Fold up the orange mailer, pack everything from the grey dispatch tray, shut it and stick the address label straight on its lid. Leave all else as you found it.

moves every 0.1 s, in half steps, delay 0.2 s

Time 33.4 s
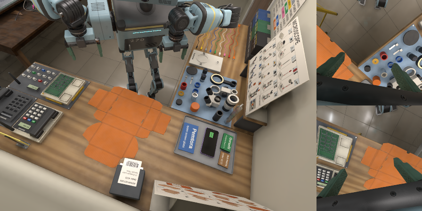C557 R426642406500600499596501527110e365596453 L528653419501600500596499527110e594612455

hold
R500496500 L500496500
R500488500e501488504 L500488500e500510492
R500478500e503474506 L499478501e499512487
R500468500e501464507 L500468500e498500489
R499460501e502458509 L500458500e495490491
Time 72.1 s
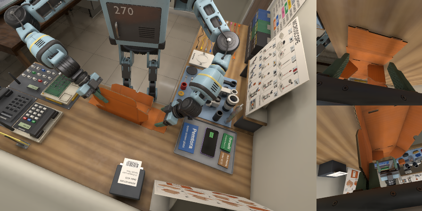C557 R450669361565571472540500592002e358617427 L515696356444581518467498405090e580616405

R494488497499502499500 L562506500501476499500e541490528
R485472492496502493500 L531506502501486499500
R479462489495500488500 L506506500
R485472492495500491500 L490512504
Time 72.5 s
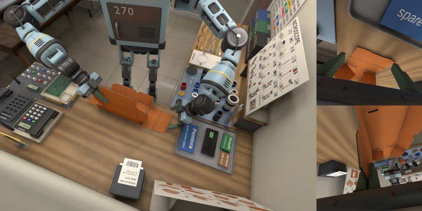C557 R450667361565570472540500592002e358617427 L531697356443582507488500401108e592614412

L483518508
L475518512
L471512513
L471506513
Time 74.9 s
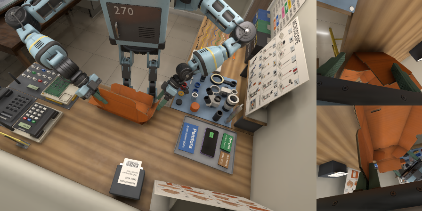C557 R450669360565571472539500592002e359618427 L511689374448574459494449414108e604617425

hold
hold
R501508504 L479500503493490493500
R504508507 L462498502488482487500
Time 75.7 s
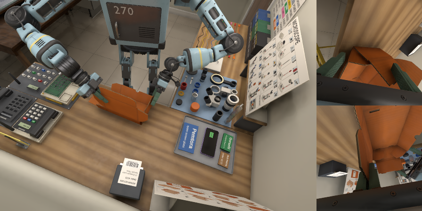C557 R450669361565571471540500592002e358617427 L504688375461571441498435424108e597631426

L468488483506510495500
L468492497503512494490
L466500507506514492500
L465506512511514488482
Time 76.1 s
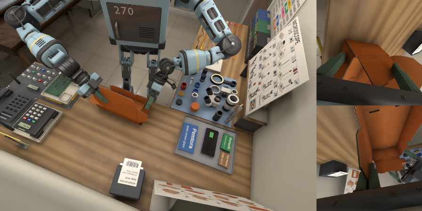C557 R450669361565571471541501591002e358617427 L498686369462576448492441420108e591628418

L468514510521512484500
L474520507529510482489
L487524506537510478500
L493522504539508475493
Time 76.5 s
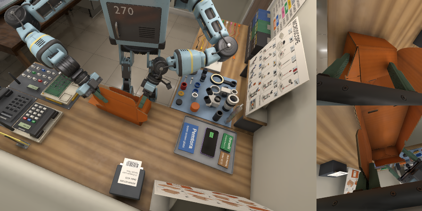C557 R450668361565571471540501591002e358617427 L491687371465584458479450416090e583626411

L501518504547504474500
L504512504554502473500
L505502506558500472500
L504492507555500474476
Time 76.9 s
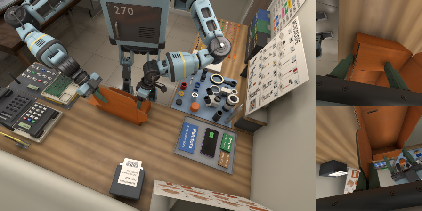C557 R450668361564571471540501591002e358617427 L490690372481597487468481407073e572621403

L500490500536500483500
L498494489507496493478
L500504479469484501500e525488501
L503508470437470505506
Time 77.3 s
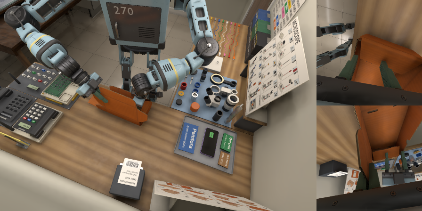C557 R450668361565571471540501591002e358617427 L490689372498597522468521407049e557619397

L504504472435458505500
L505498476446452500507
L505498479453450496500
L504500480455450495500
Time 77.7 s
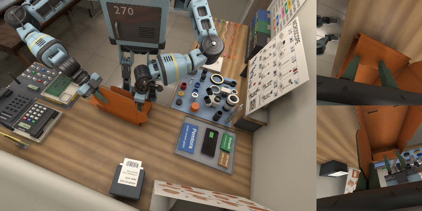C557 R450668361564571470541501591002e358617427 L490689368495599487487487402044e563618398

L502500485468464497500
L502500493486484499500
hold
L500502497
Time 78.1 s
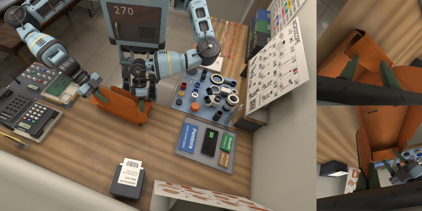C557 R450668361564571470541501591002e358617427 L491688365507591459518458411050e561621398

L500502497499498501516
L508504490501470499500
L516508482507428499506
L518518490517412506500e462526502
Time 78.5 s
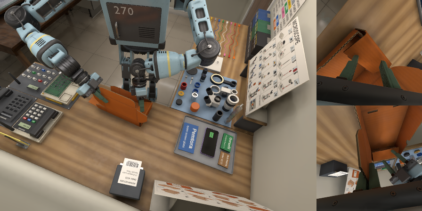C557 R450668361564571470541501591002e358617427 L491688364508590457520457412055e560621398

L517528501526418520483e487526509
L512536511531426531500
L509548519533432540489
L512560522528450534500
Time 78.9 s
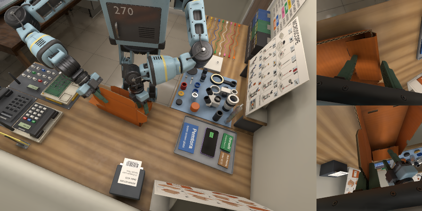C557 R450668361564570470541501591002e358617427 L494690362521595477567469433050e554626399

L512560516517472522485
L510524499505486512500
L510512496501496504490
L513512496501500501490
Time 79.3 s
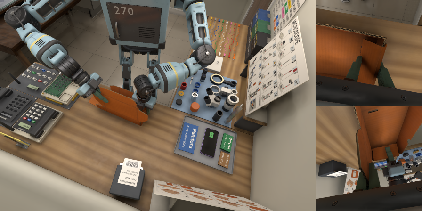C557 R450668361565570471540500591002e358618427 L496698365502600499591498460029e560633404

L513510496500500500490
L510508496500498500490
L507506499500498500491
L506506497499500499493
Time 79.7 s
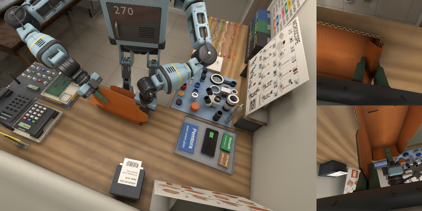C557 R450668361565570471540500591002e358617427 L497699365500600500592500461017e561634405

L503504500499500499494
L503504500500500500495
L501504499500500500495
L501504499500498500495
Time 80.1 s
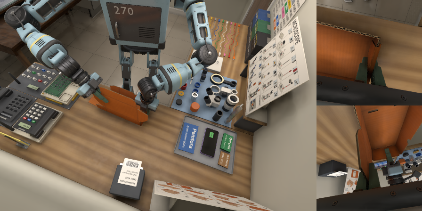C557 R450668361565570471540500592002e358617427 L498700364500600500592500461009e562634405

L501504499500498500495
hold
hold
hold
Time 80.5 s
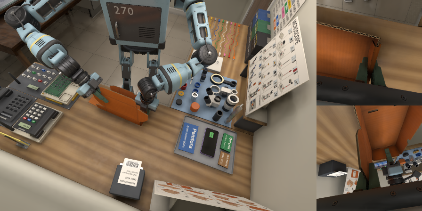C557 R450668361565570471540500592002e358617427 L498700364500600500592500461009e562634405

hold
L500504500501500501516
hold
hold
hold
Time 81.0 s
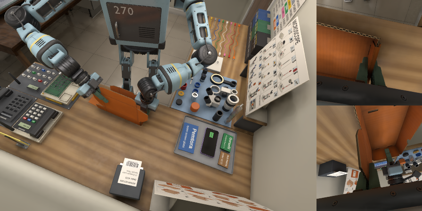C557 R450668361565570471540500592002e358617427 L498700365500600500592500461013e562634405

L503498497496508496510
L502488493487538480500
L499476487475566463513
L498466486461576454500e476460473
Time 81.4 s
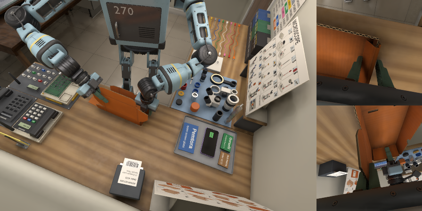C557 R450668361565570471540500592002e358617427 L498700364501600499591498459035e562633405

L496464487453576457511e487460477
R500510503 L492468488455570468500
L489478491464568481503
L489488491479576492500
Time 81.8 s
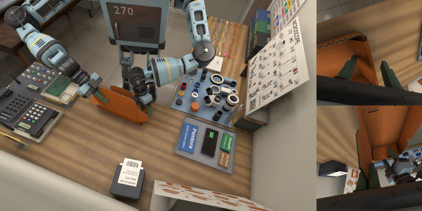C557 R450668361565570471540500591002e358618427 L498693362522591466552459425059e557626400

L490500492490578498500e556468503
L496506493497572500500
L502510493501556499500
L507514493504528499500
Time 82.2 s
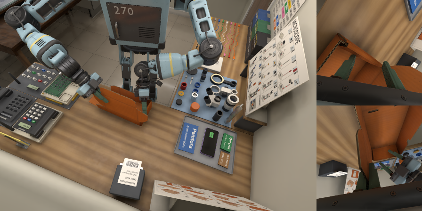C557 R450668361565570471541500591002e358618427 L495690360502581442504442419062e565620399

L509518495
R498512507 L509522495503498497500
R499512511 L507522496503496497500
R501512513 L506524497504498496500
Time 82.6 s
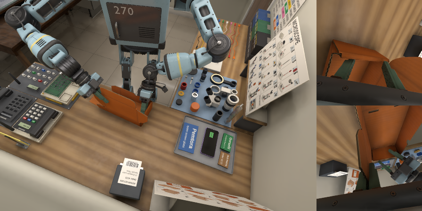C557 R451668361565570470542500591002e358618427 L494691360487582445482443420062e571617401

R501510513 L504528499506500497500
L503530500
R499510511 L499530501506500497500
L497528503
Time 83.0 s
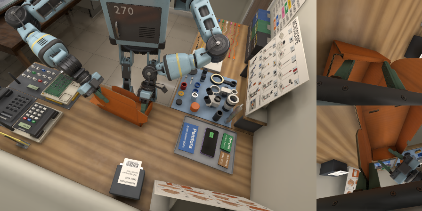C557 R451668361564570468542502591002e358618427 L494692360487582445482443420063e571618401

L494528503
L493528504
L493526504
hold
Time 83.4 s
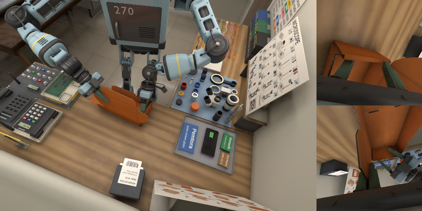C557 R451668361564570468542502591002e358618427 L494693360488581443482441421064e570619401

hold
hold
R498510507 L494520503
R497506506 L494506503508502500500
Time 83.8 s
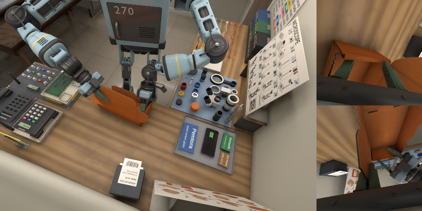C557 R451668362564570469542502591002e358618427 L494693360488581442482441421064e570619401

R497504506 L494492503504498502500
L493486504506492500500
R498502504 L494484503506490500500
R499502501 L497492503
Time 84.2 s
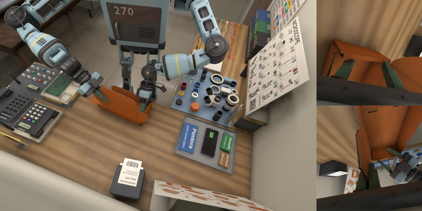C557 R451668362565570470541501591002e358618427 L493692360488581443483442421062e570619400

hold
hold
L500504500501500499500
hold
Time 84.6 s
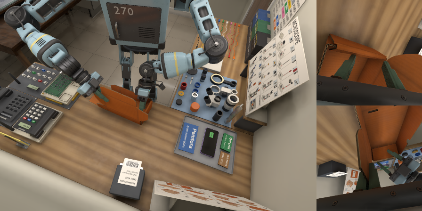C557 R451668362565570471541500591002e358618427 L492689361491582444487443419062e568618400

R499504501
R499506501
hold
hold
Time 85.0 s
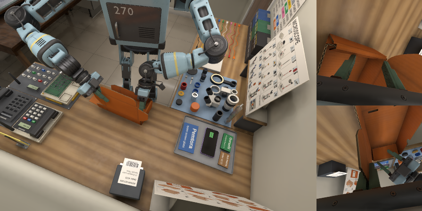C557 R451668362565570471541500591002e358618427 L492689361491583445486444418062e568618400

R500506503 L507504502
R500508503e500494497 L515504502499500501500e513494502
L518508500497506500500
R500510503 L517510495497512500500
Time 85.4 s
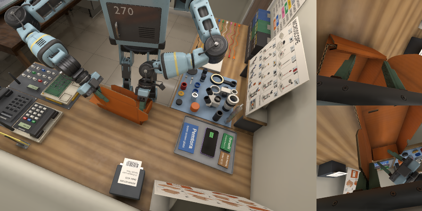C557 R451668362565570471541500591002e358618427 L492690361491583445486444418062e569618400

R500512503 L513514494
R498512504 L512518495503500497500
L512522495
L510520493502498496500
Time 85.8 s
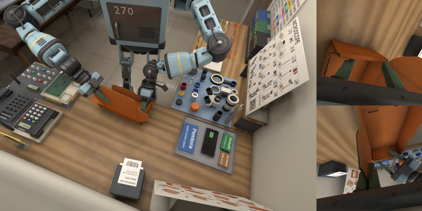C557 R451668362565570471541500591002e358617427 L494691361486582444483442420062e572617401

L507522496503500494500
L506526497
L506528497
hold
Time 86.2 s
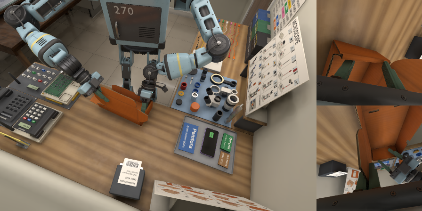C557 R451668362564570470542501591002e358617427 L494692361487583445483444419062e571617401

hold
hold
hold
hold
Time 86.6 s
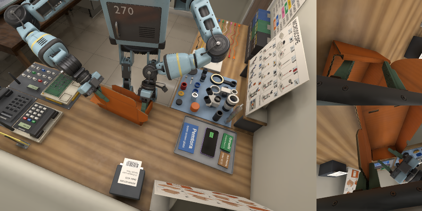C557 R451668362564570470542501591002e358617427 L494692361487582444483442420064e571618401

hold
L504518496504514499500
L503514492500526500500
L502512490499528499500
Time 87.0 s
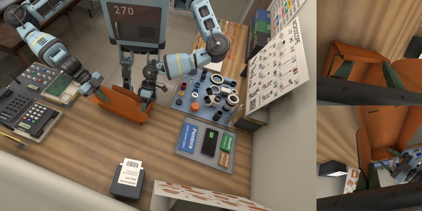C557 R451668362564570470542501591002e358617427 L494693361487581443483442420064e571618401

L500512492500524497500
L503512494500516497500
L504514496
L504518496502504496500
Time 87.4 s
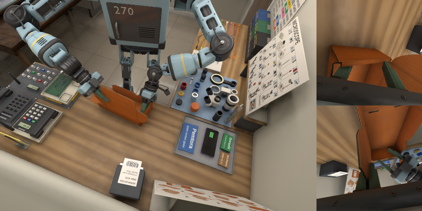C557 R451668362564570470542500591003e358617427 L494693360476580445470440426064e575617402

L504522496503504494500
hold
L503522497
hold
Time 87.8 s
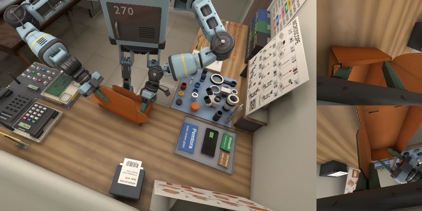C557 R451668362564570469542501591003e358617427 L494693360475580445468440427063e576616402

hold
hold
hold
hold
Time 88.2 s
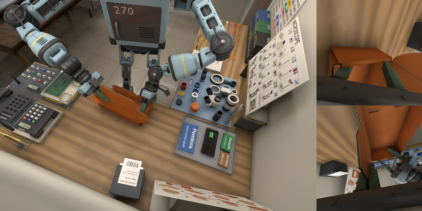C557 R451668362564570469542501591003e358617427 L494693360475580445468440427063e575616402

hold
hold
hold
hold
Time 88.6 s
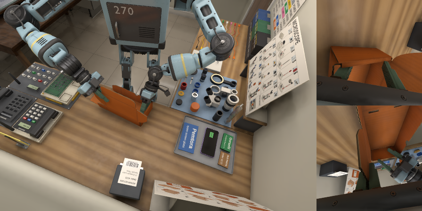C557 R451668362564570469542501591003e358617427 L494693360475580445468440427063e575617402

hold
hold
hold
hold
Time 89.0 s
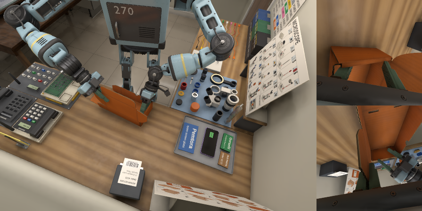C557 R451668362564570470542500591003e358617427 L494693360475580445468440427063e575617402

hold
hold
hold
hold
